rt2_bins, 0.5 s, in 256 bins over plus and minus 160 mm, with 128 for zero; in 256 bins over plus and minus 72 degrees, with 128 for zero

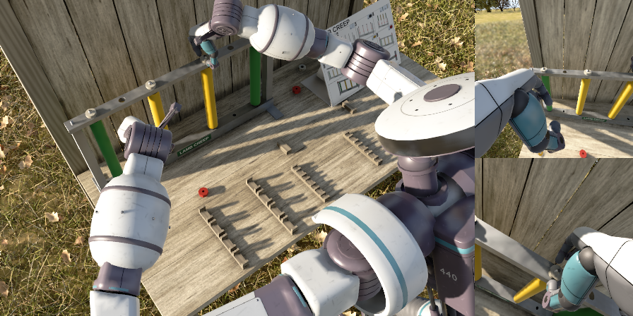R 894 51 375, 0 0 -100, 100 1 0, 25, tips 24 26 134, 25 88 135, 9 55 82. L 641 362 434, 20 -42 -88, -91 -42 0, 22, tips 24 -28 134, 25 -87 135, 9 -54 93. Base. Camera -106 581 1326, 51 -32 -80, -57 -82 -4

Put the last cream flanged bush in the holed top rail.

0 128 128 128 128 128 128 203 128 130 127 128 126 128 128 128 132 128 128 128 128 128 128 208 128 128 128 128 128 128 128 128 128 128 128 128
